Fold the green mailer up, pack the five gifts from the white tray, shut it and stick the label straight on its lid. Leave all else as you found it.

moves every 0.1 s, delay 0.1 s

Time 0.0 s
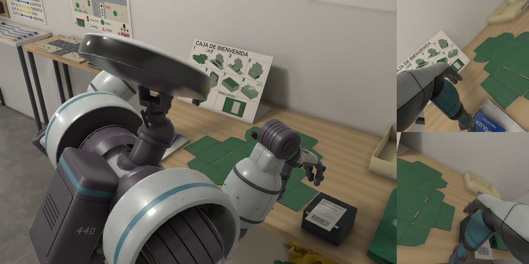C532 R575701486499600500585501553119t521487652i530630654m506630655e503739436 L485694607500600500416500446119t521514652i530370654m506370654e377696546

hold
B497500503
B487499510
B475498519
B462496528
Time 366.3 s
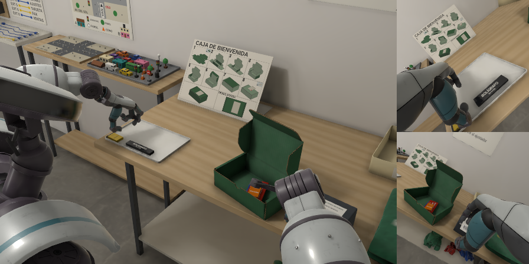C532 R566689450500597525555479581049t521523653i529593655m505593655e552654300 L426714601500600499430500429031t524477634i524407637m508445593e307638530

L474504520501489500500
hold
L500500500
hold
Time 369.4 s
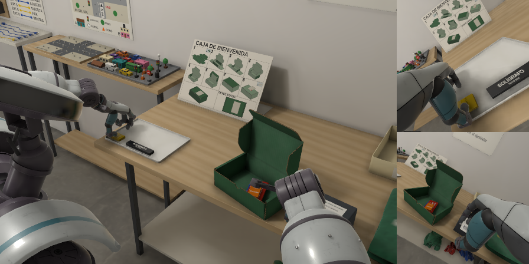C532 R566689450500597525555479581049t521523653i529593655m505593655e552654300 L420724608500600500437500422031t524477635i524407637m508445593e307639530

L496508496
L501509500
L503506503
L503504504
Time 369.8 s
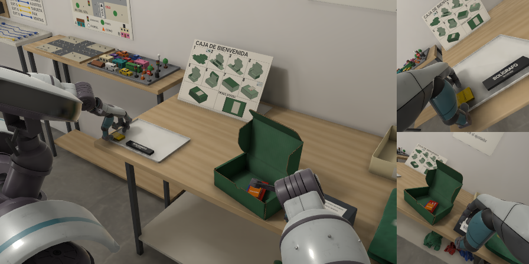C532 R566689450500597525555479581049t521523653i529593655m505593655e552654300 L418727606500600500438500422031t523477635i524407637m508445593e307639530

L502504504
Lt501500500
L500503501
hold
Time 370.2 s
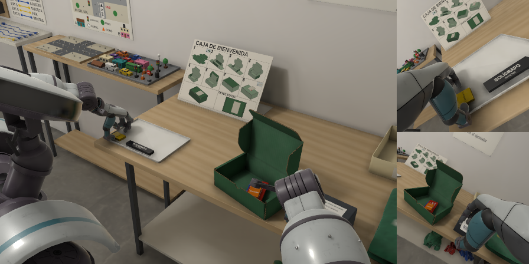C532 R566689450500597525555479581049t521523653i529593655m505593655e552654300 L419727607500600500438500422031t524477635i524407637m508445593e308640531

hold
L499502500501500499500t501499498i501501498
L499503499502500499500t501496498i501505498
L499503499502500499500
L499502499t500496500i500505500
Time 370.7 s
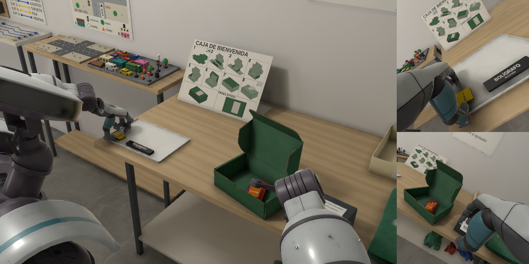C532 R566689450500597525555479581049t521523653i529593655m505593655e552654300 L419728607501600501438501422026t524474633i525410635m508445593e307639530

Lt500496501i500505500
Lt500496501i501505500
Li501505500
Lt500497500i500505500
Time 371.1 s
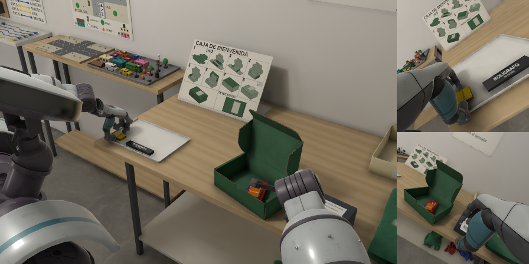C532 R566689450500597525555479581049t521523653i529593655m505593655e552654300 L419728606501600501438502422020t524471633i526416635m508445593e307639530

Lt500497500i500505500
Lt500500499i500501499
Lt500499499i500502499m500500497
Lm500501496
Lt501496499i501504499
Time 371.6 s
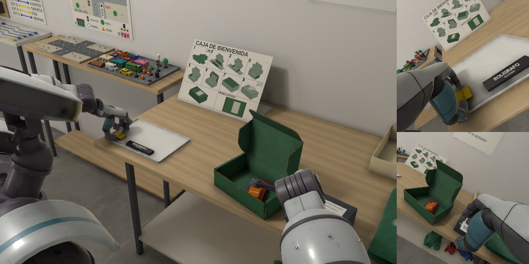C532 R566689450500597525555479581049t521523653i529593655m505593655e552654300 L419728607501600502438502422017t524469633i526418635m509446590e307639530

Lm500500496
Lt500497500
Lm500499497
hold
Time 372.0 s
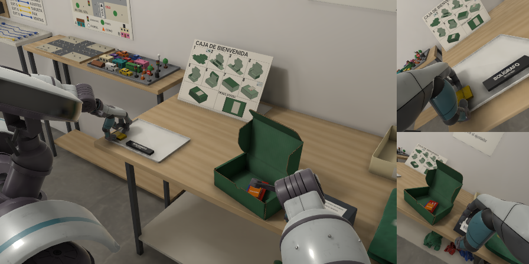C532 R566689450500597525555479581049t521523653i529593655m505593655e552654300 L419728607501600502438502422017t524468633i526418635m509445586e307639530

Lt500497498i501506498m500500497
hold
L500498501t500496498i501507497m500500496
L500493501
L500483501t500495498i501508497m500499497
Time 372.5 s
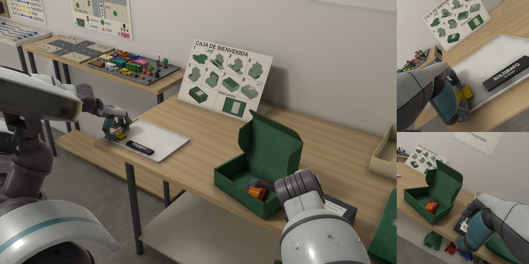C532 R566689450500597525555479581049t521523653i529593655m505593655e552654300 L419727607501600502438502422016t524468633i526418635m509445582e307639530

L500477500
L500483499
L500493500m500500498
hold
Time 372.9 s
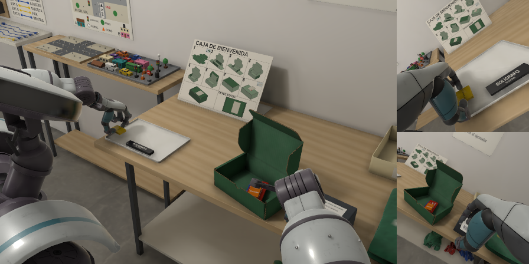C532 R566689450500597525555479581049t521523653i529593655m505593655e552654300 L419720606501600502438502422017t524468634i526418635m509444580e306638529

hold
hold
hold
L502479498500501500500
L507461495500502500500
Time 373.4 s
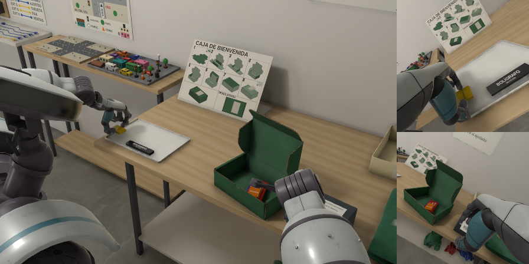C532 R566689450500597525555479581049t521523653i529593655m505593655e552654300 L419720607501600502437502422017t524468634i526418635m509445579e305637529

L517461487500506500500
L529476478500511500500
L539488472500514501500
L544494468500516501500
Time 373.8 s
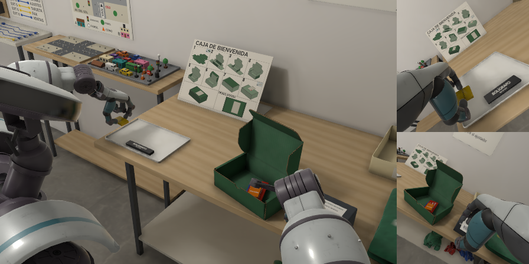C532 R566689450500597525555479581049t521523653i529593655m505593655e552654300 L427706600502600502429503429017t524468634i526418635m509445579e307637530

L545497466499517500500
L545496466499517500500e520508515
L545497466499517500500e524507517
L546497466499518500500e526506517
